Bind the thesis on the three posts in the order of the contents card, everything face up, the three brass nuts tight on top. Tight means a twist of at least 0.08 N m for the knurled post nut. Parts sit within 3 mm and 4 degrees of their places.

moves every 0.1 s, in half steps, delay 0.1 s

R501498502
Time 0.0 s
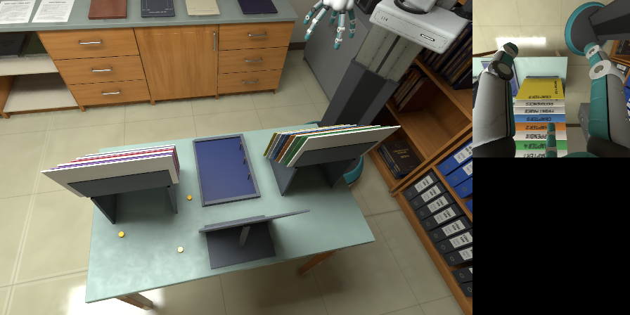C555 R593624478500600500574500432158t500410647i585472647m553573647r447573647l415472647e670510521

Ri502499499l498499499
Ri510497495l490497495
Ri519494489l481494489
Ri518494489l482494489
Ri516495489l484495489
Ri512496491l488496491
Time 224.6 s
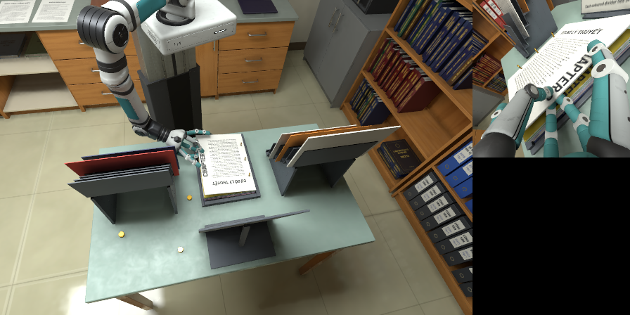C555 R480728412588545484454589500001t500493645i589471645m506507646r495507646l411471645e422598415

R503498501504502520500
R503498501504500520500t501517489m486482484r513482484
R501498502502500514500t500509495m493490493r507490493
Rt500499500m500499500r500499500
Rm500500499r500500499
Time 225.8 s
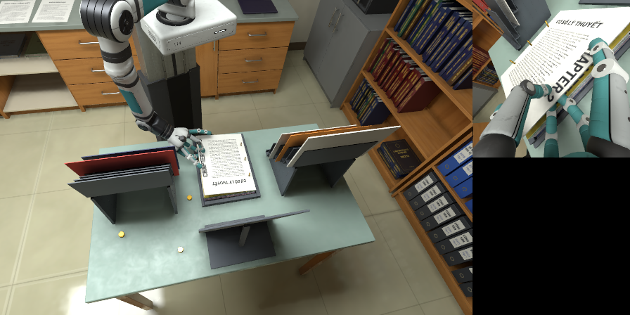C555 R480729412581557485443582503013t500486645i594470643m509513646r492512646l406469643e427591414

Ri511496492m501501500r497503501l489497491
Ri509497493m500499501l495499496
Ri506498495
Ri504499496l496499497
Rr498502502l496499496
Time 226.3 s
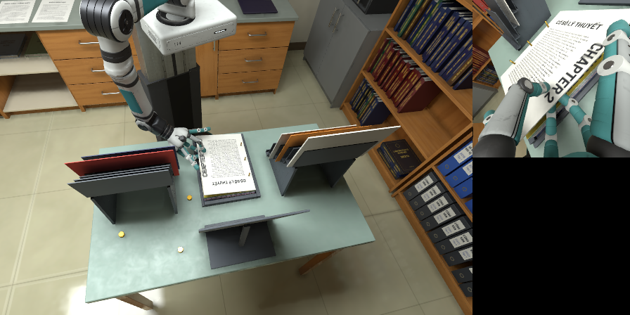C555 R480728412581557485443582503018t500483646i612464630m511514647r490514646l390465632e427591414

R492500507l497499497
R477498514
R464496518i502499498r499502501
R457496518m499499499r501500500
R464488518
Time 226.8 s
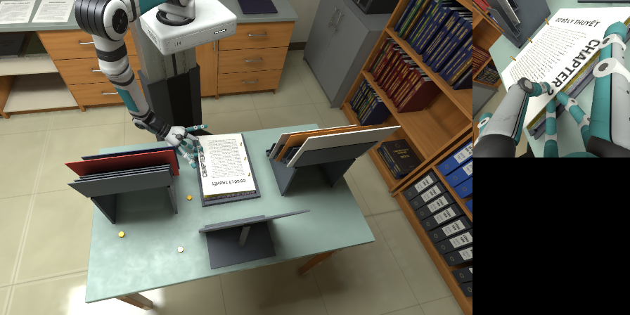C555 R474728414581557484443582503020t500483646i609465633m511514647r488517648l387464629e419591417

R480472515i504499496r502497499
R499458509499496503500
R515452501496490506500
R532448494492482509500i502499498
R546442487489476512500
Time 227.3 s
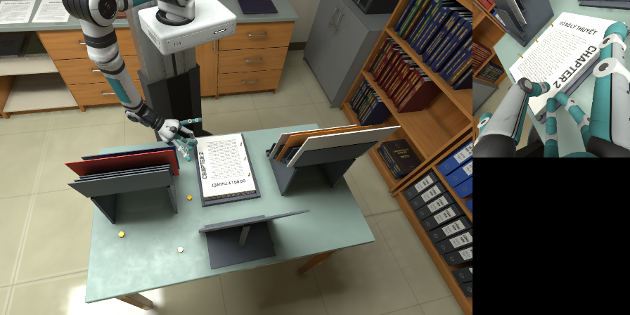C555 R472719416580559487440580498018t500483646i609465633m510513646r490514647l387464629e422579419

R556436484488472514500
R558436483487470517500i504499496
R560436483485470518500
R560436483484470516500
R560436485484470516500i502499498
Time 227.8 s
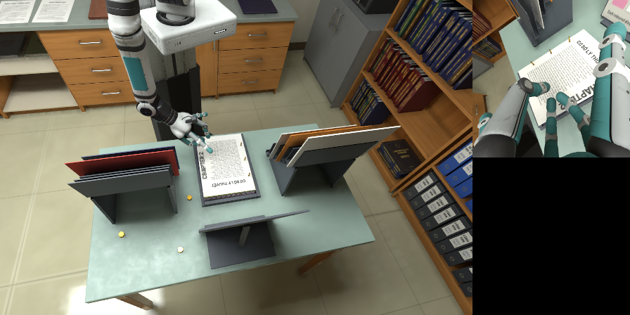C555 R487703412572570499433569472018t500483646i609465633m510513646r490514647l387464629e446556424

R562436484484472516500
R564436483484472516500
R564438483482472516500i504499496
R566440483482472516500
R568442484482474516500
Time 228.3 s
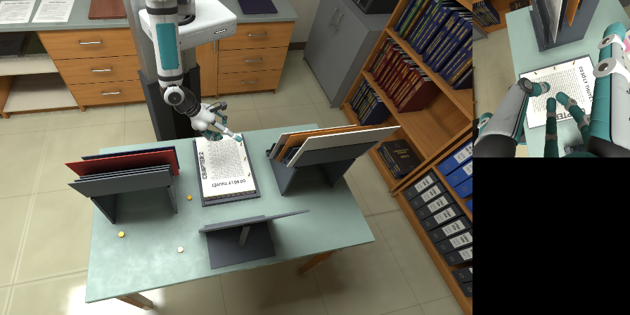C555 R502688407560580505434553447017t500483646i608465633m510513646r490514647l387464629e461542436

R570444482480474517500
R570444483478474516500i506498494
R570446483477474514500
R570448483479474513500i504499496
R572448481479474513500i504499496
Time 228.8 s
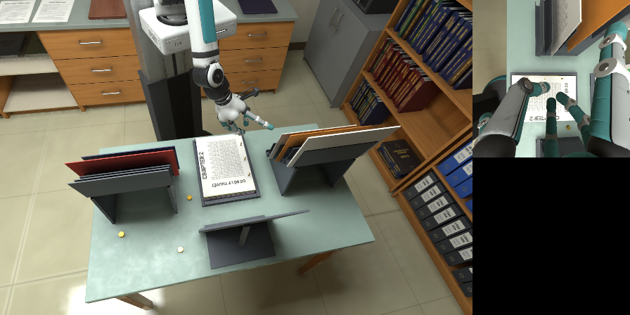C555 R521674402546589502443531424017t500483646i610465632m510513646r490514647l387464629e472532451

R572450481477474512500
R572452483475476512500i504498496
R572452483475476512500
R572452483476474510500
R572454481476474510500i503499497
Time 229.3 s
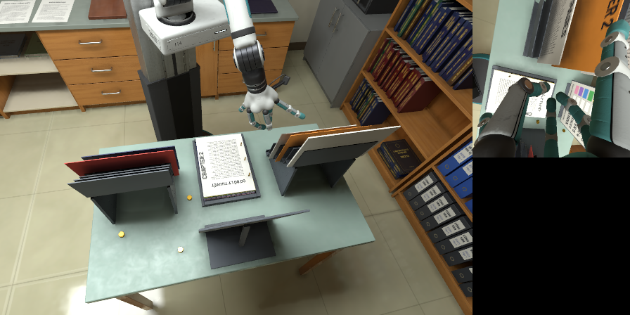C555 R541661397535593492461506408017t500483646i611464631m510513646r490514647l387464629e480528460

R572454481476476510500
R572454481474476511500
R572456481474476511500
R572458481475476512500
R570458482477476512500
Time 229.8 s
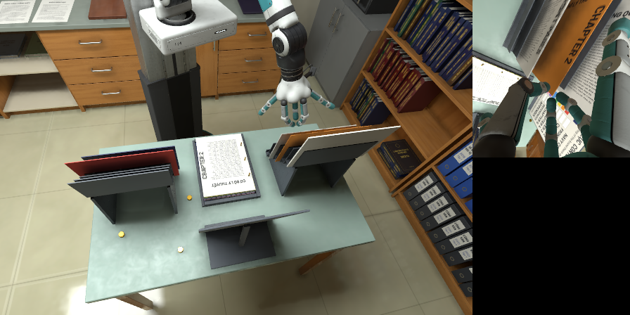C555 R563648390528593476487479403017t500483646i612463630m510513646r490514647l387464629e489530464

R568458482477476512500
R556464484478480509500
R542472488484486507500
R523482493489492504500
R508492498494496502500
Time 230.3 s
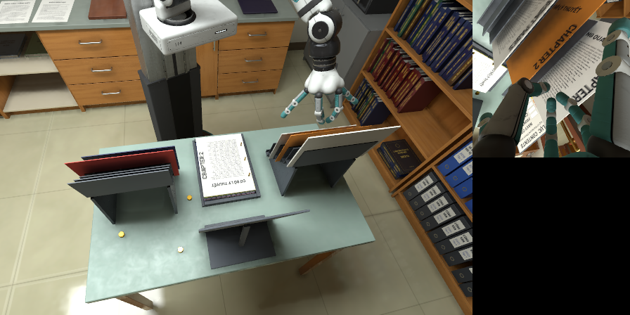C555 R579639385524590464507461408017t500483646i612463630m510513646r490514647l387464629e495533465

hold
hold
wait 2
R494498500
hold
hold
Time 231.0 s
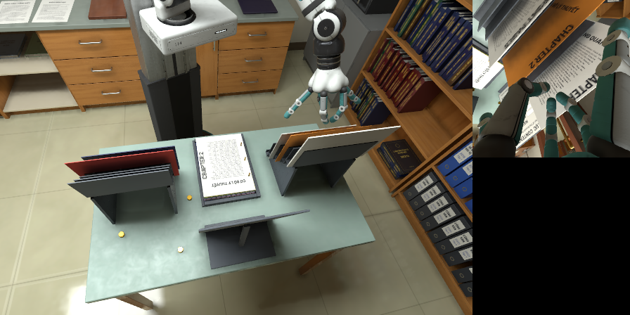C555 R579639385524590463508460409017t500483646i612463630m510513646r490514647l387464629e495533465

hold
R495516504
R493534511
R494550515502500499500
R494556515
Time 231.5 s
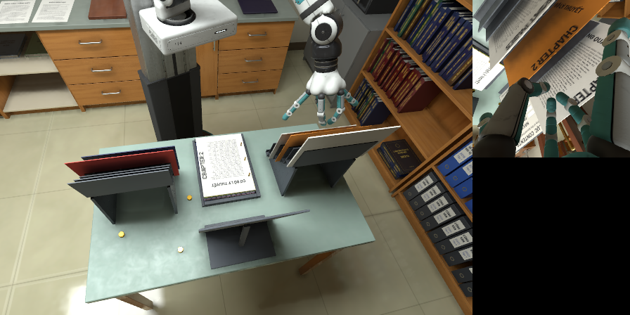C555 R579643386524590463508460409017t500483646i612463630m510513646r490514647l387464629e496534464

R493556511
R494548508
R494540508
R496532508
R496526506
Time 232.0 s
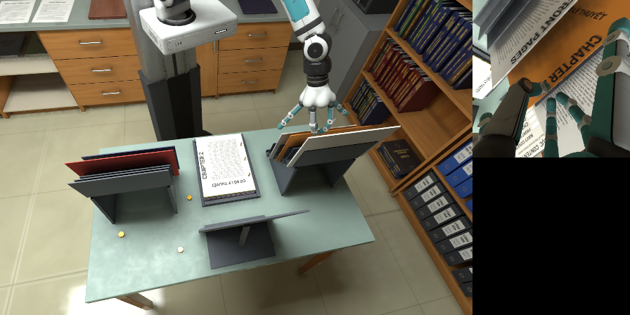C555 R578657388524590463508461408017t500483646i612463630m510513646r490514647l387464629e500538462

R496520506
hold
hold
R496498501
Rt500503500i501500499m498498500r502497500
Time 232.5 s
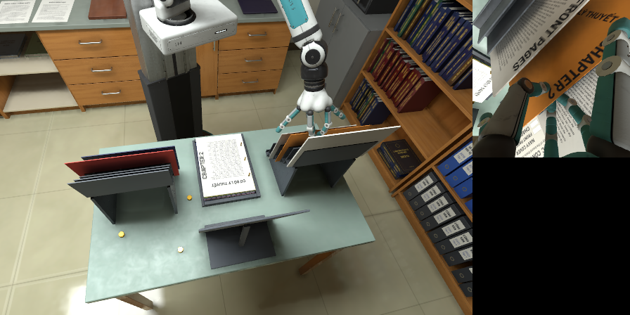C555 R578662389524590463508460409017t500483646i612463630m510513646r490514647l387464629e501539461

Rt500504500m497496500r503496500
Rt500504500r503495499
Rt500504500m497496500r503495499
Rt500504501m497496500r503495500
Rt500504500m497496500r503496500
Rt500503500m496495501r505495501
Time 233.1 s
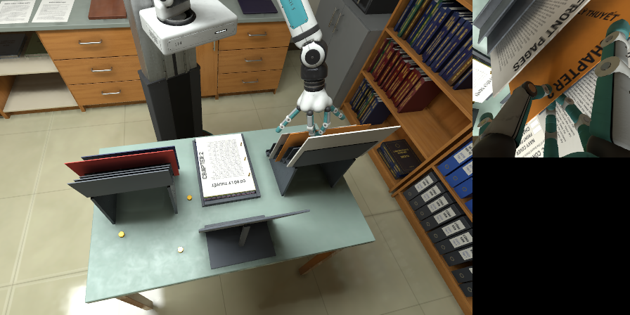C555 R578662389524590463508460409006t500489647i610464631m507509647r493508648l387464629e501539461

Rt500502499r503498498
Rt500510494i501500499m493492493r507492493l503501502
Rt500518488i498501502m489486486r512486486l506502505
Rt500523483i495502504m486483482r514482483l506502505
Rt500521485i494502505l506502505
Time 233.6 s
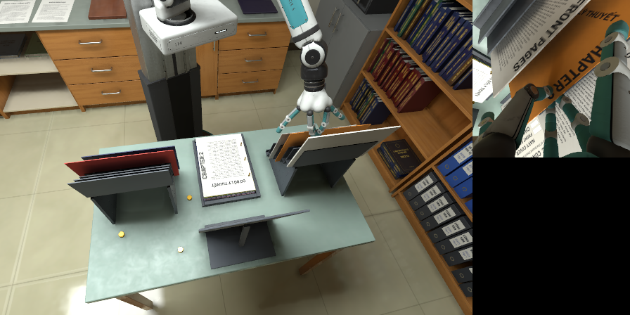C555 R578662390524590463508461408000t500493645i609465633m506506647r494507647l391465632e501539461

Ri494502505l506502505
Rt500519487i494502505l506502504
Rl506502504
Rl507502504
Rr514481485l507502504
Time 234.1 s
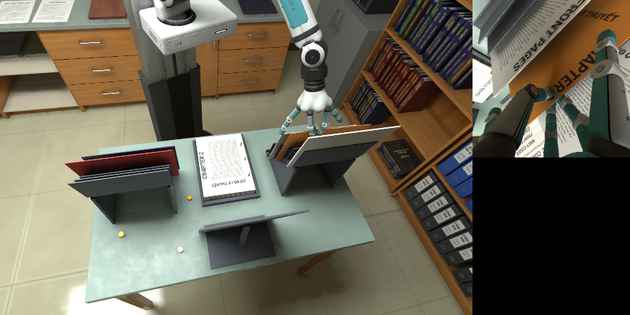C555 R578662390524590464508461408000t500494645i600468640m506507647r495507647l400468639e501539461

R497486497504498499500l507502504
R498466492511498501500
R495440485516498503500t500518487r514481484l505501503
R489414478520496504500
R479398475518496503500
